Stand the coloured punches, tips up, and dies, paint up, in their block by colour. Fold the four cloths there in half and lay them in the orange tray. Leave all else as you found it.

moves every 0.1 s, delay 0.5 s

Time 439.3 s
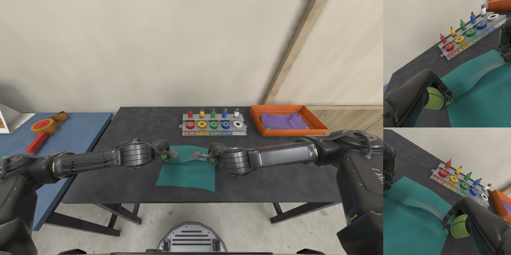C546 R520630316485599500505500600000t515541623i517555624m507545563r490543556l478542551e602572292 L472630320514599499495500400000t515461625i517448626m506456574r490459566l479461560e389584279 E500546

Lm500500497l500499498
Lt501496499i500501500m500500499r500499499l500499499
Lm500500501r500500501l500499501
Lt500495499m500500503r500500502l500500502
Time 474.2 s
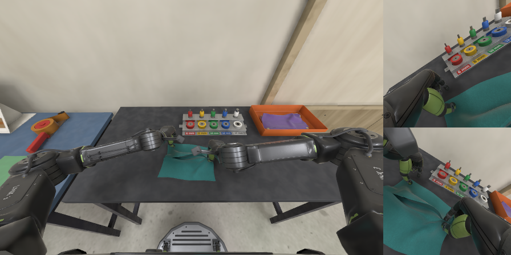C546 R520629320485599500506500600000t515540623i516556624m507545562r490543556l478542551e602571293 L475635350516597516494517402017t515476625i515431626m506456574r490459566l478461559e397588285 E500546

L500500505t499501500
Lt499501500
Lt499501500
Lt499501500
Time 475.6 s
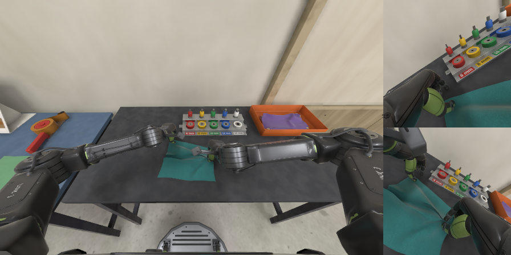C546 R520629319485599500506500600000t515540623i516556624m507545562r490543556l478542551e602571293 L475636355516597517494518402017t515476624i515431626m506456574r490459566l478461559e399588287 E500546

Lt499491499e501499501
Lt499489498
L499505502t500487498
Lt499487498
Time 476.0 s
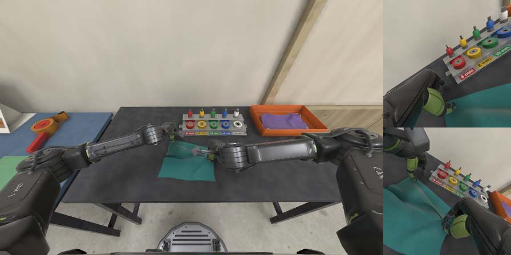C546 R520629320485599500506500600000t515540623i516556624m507545562r490543556l478542551e602571293 L476635356516597516494517402022t515481625i515431626m506456574r490459566l478461559e400588288 E500546

hold
Lt499491498
hold
hold
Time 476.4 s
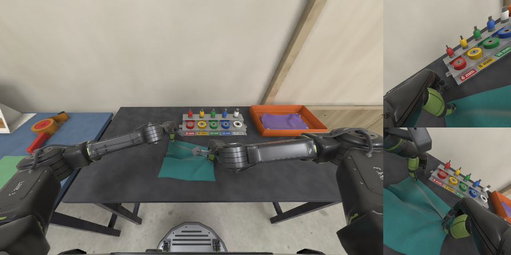C546 R520629320485599500506500600000t515540623i516556624m507545562r490543556l478542551e602571293 L476635357516597516494517402021t515480625i515431626m506456574r490459566l478461559e400587288 E500546

hold
Lt499498500
L499500499t499499500
L499498498t499500501
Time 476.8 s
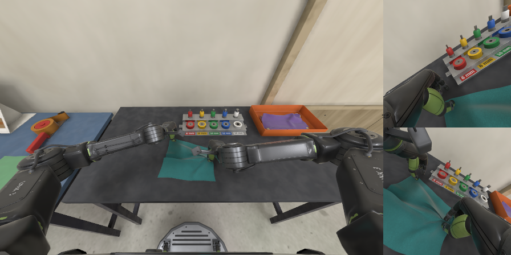C546 R520629319485599500506501600000t515540623i516556624m507545562r490543556l478542551e602571293 L476636357516597517494518402013t515472623i515431626m506456574r490459566l478461559e400587288 E500546

L499496497t499501501
L500491496t499503501
L500488496t499503500
L500491497t500504500
hold
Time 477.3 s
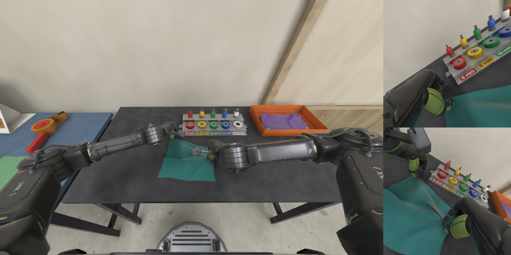C546 R520629319485599500506501600000t515540623i516556624m507545562r490543556l478542551e602571292 L475636357516597517494518402011t515470623i515431626m506456574r490459566l478461559e400587287 E500546

Lt501502500
hold
L500498499
L499493494
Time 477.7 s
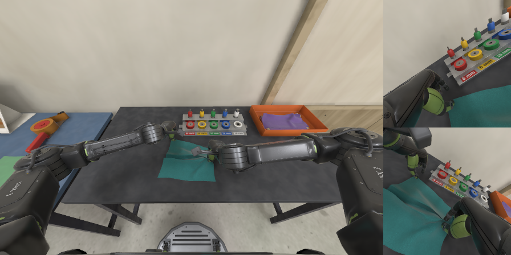C546 R520629319485599500506500600000t515540623i516556624m507545562r490543556l478542551e602571292 L475633356516597517494518402015t514473624i515431626m506456574r490459566l478461559e399586287 E500546

L498489487
L497485480
L497485475498500500500
L496489472494500500500
L496494470491500501500e492489498
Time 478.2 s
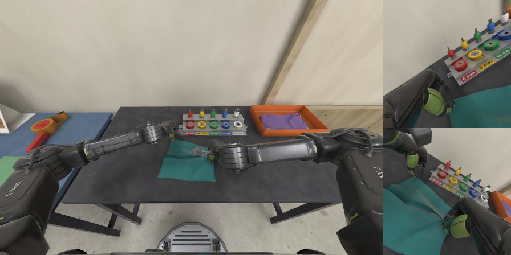C546 R520629319485599500506501600000t515540623i516556624m507545562r490543556l478542551e602571292 L475632355516597517494518402017t515475624i515431626m506456574r490459566l478461559e398586287 E500546

L496497469490500501500
L496498469489500501500
L496499469489500501500
L497499468489501501500
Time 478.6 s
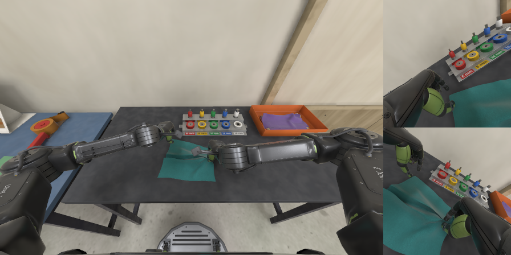C546 R520629319485599500506500600000t515540623i516556624m507545562r490543556l478542551e602571292 L474626345516598514495515401017t515475624i515431626m506456574r490459566l478461559e394584285 E500546

L496499468489501501500
L496499469489500501500
L497501470489500501500
L497505470490500501500
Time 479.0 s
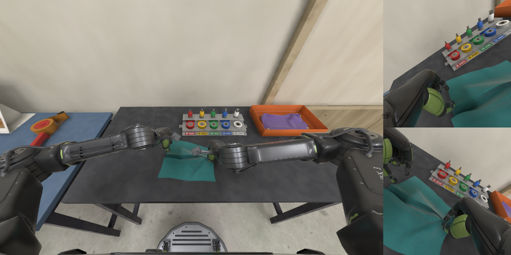C546 R520629319485599500506501600000t515540623i516556624m507545562r490543556l478542551e602571292 L472626331515599499495499400017t515475624i515431626m506456574r490459566l478461559e391581283 E500546

L498510471e495502494
L498514473498500500500
L499513479
L499510486
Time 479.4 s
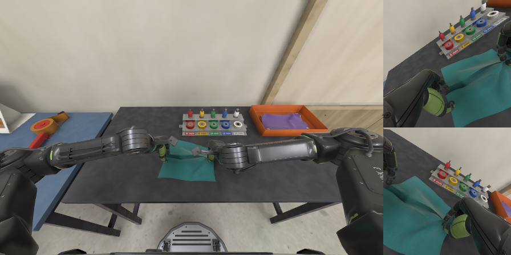C546 R520629319485599500506501600000t515540623i516556624m507545562r490543556l478542551e602571292 L471626317514598483495483402017t515475624i515431626m506456574r490459566l478461559e389580281 E500546

L500505493
hold
hold
L500503499
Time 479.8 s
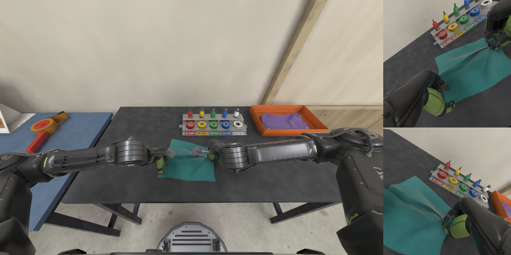C546 R520629319485599500506501600000t515540623i516556624m507545562r490543556l478542551e602571292 L470631306514597478495478403017t515475624i515431626m506456574r490459566l478461559e387582278 E500546

L500506499
L500506499
L501505499
hold
hold
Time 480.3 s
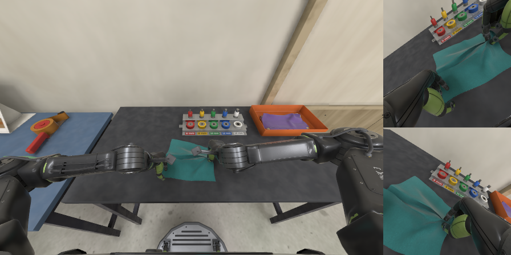C546 R520629319485599500506501600000t515540623i516556624m507545562r490543556l478542551e602571292 L470633305514597478495478403017t515475624i515431626m506456574r490459566l478461559e387583277 E500546

L501501496
L501501494
L500501493
L500501493
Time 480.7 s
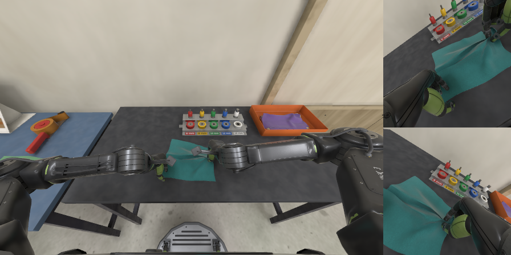C546 R520629319485599500506500600000t515540623i516556624m507545562r490543556l478542551e602571292 L470636305514597478495478402016t515475624i515432625m506456574r490459566l478461559e387584277 E500546

L501501492
L501501492
L500501492i501504499
L500501492
